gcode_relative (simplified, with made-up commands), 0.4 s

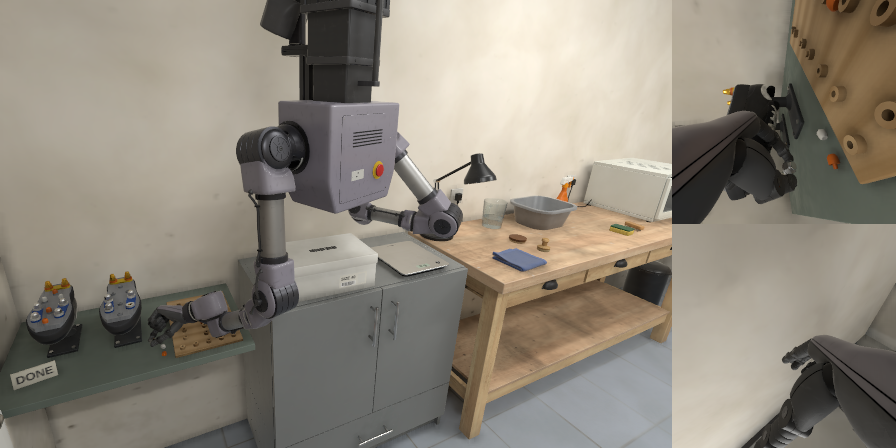R 237 -423 529, 2 -73 68, 82 40 41, 96, tips 15 -12 123, 26 105 124, 5 106 125, -16 106 122, -40 102 103. L 396 387 64, 15 78 -61, -99 10 -12, 5, tips 14 -32 124, 22 -60 126, 5 -44 66, -12 -42 59, -27 -39 54. Base. Camera -645 795 813, 60 -73 -34, -77 -64 3

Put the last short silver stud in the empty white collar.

T2 G91 G1 X0.2 Y-12.8 Z69.5 A19.9 B14.5 C-0.6 S0.0
